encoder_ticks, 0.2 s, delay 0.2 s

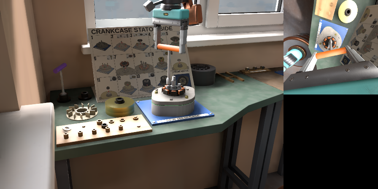R joints 16 1 96 0 83 108, 645 -172 228, 0 0 -100, 83 -56 0, 89. Base. Camera 611 691 396, 14 -92 -36, -99 -15 -1
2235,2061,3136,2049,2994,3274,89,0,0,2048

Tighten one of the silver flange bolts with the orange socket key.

2236,2061,3135,2050,2994,2636,79,0,0,2048
